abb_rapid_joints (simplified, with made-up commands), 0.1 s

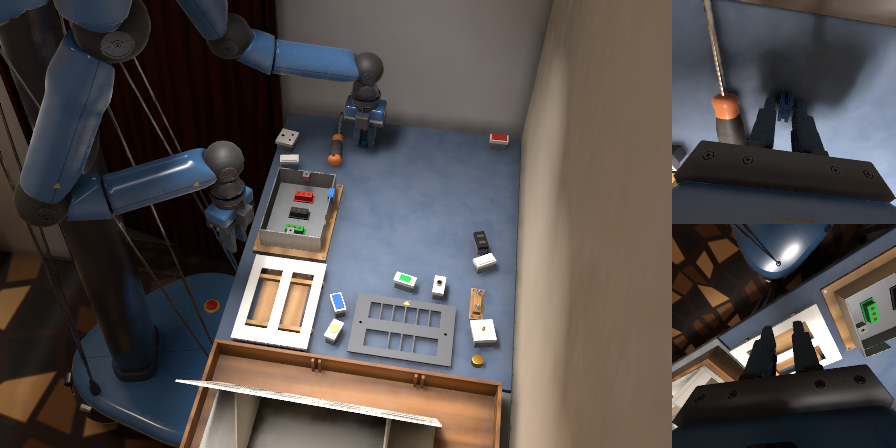R joints -15 -36 130 0 -94 51, 212 -181 948, 0 0 -100, 58 81 0, 24. L joints -1 17 61 0 -78 -107, 524 206 840, 0 0 -100, 95 -32 0, 23. Torso joints 833. Base. Camera 326 -1262 2214, 6 66 -75, 100 -9 0
T_ROB_R: MoveAbsJ [-14.8,-35.9,129.9,0.0,-94.1,50.5], v10, fine, tool0;
T_ROB_R: g_MoveTo 23.8;
T_ROB_L: MoveAbsJ [-1.4,16.9,61.0,-0.1,-78.0,-107.1], v10, fine, tool0;
T_ROB_L: g_MoveTo 23.2;
Set_torso [832.9];
Set_base [0.0,0.0,0.0];

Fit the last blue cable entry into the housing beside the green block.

T_ROB_L: MoveAbsJ [-1.4,16.9,60.9,-0.1,-77.9,-107.1], v10, fine, tool0;
T_ROB_L: g_MoveTo 0.2;
Set_base [0.1,0.0,0.0];
